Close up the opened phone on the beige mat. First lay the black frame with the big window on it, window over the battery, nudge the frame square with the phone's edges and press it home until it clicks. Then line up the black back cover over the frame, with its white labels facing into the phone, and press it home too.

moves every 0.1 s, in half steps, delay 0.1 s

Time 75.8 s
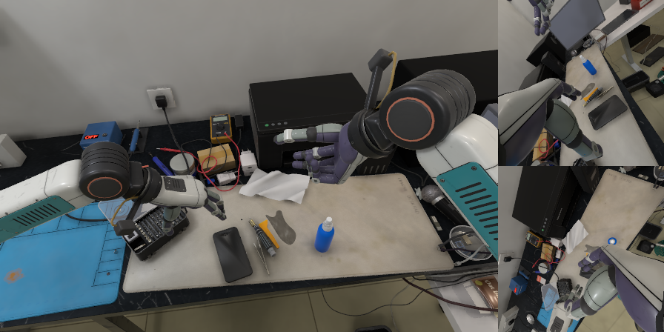C546 R509585336411534531542587525068t515506622i524589623m506589623r492531579l482532570e574584249 L460628328501600500405501468093t515510622i524396619m507395623r491468578l482468570e361596293

hold
hold
hold
hold
hold
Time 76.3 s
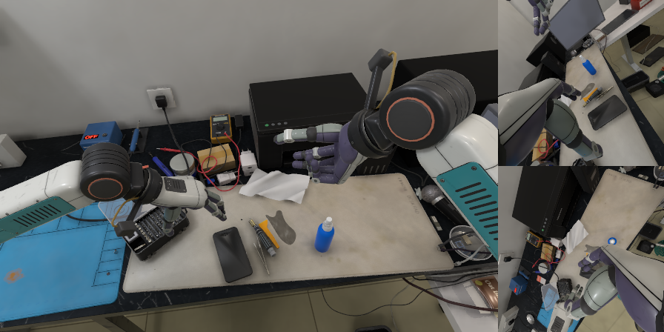C546 R509585336411534531542587525068t515506622i524589623m506589623r492531579l482532570e574584249 L460628328501600500405501468093t515510622i524396619m507395623r491468578l482468570e361596293

hold
hold
hold
hold
hold
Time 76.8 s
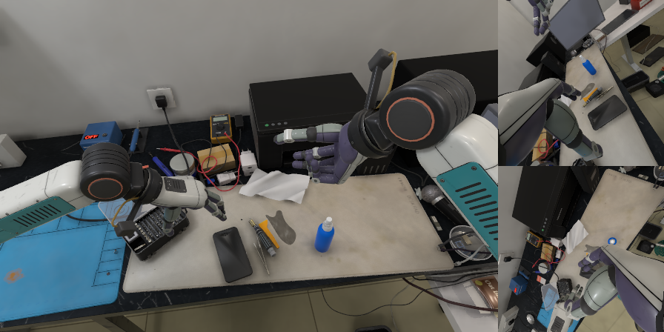C546 R509585336411534531542587525068t515506622i524589623m506589623r492531579l482532570e574584249 L460628328501600500405501468093t515510622i524396619m507395623r491468578l482468570e361596293

done
